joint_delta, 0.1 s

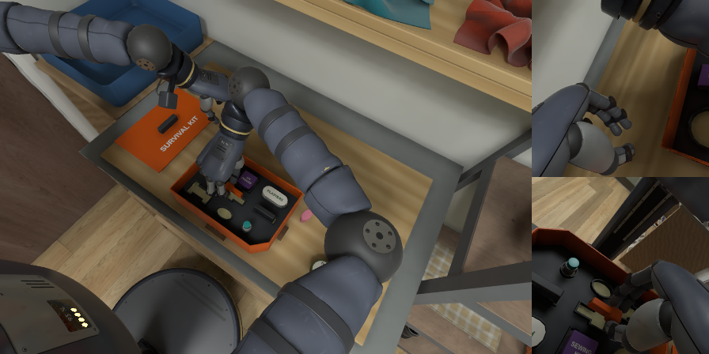R joints 82 13 -86 80 117 -104 -108, 428 -17 108, 0 0 -100, -100 1 0, 17, tips 15 30 124, 24 62 125, 6 62 125, -10 42 57, -22 41 52. L joints 90 44 -94 105 76 -51 22, 555 95 131, 0 0 -100, -72 70 0, 16, tips 14 -31 124, 24 -62 125, 6 -62 126, -10 -40 66, -21 -39 59. Torso joints 647. Base. Camera 254 -207 642, 40 22 -89, 56 -83 4

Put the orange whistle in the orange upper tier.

R490501497500489508494485t501508498i499496499m499496499r500499501l501499501 L500501500500500500500501t500500500m500500500r500500500l500500500 B500500500
